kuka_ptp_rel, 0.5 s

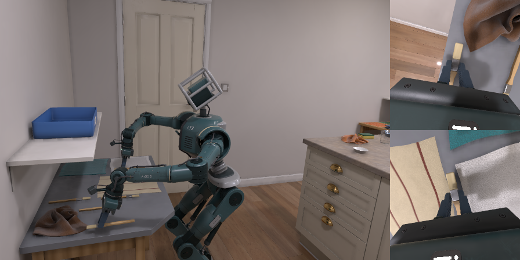R joints 90 45 -96 110 78 -80 68, 465 -171 805, 18 1 -98, -3 -100 -1, 19. L joints 83 58 -89 80 79 -64 24, 591 392 799, 37 0 -93, 0 -100 0, 19. Torso joints 266. Base. Camera 565 1397 1426, -32 -92 -24, -95 32 4

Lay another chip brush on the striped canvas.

R: PTP_REL {A1 1.89, A2 -4.27, A3 0.18, A4 -3.35, A5 3.44, A6 1.10, A7 -12.77}
R: GRIP(14.5)
L: PTP_REL {A1 2.25, A2 4.25, A3 -0.17, A4 5.54, A5 3.92, A6 -1.00, A7 -8.96}
L: GRIP(13.9)
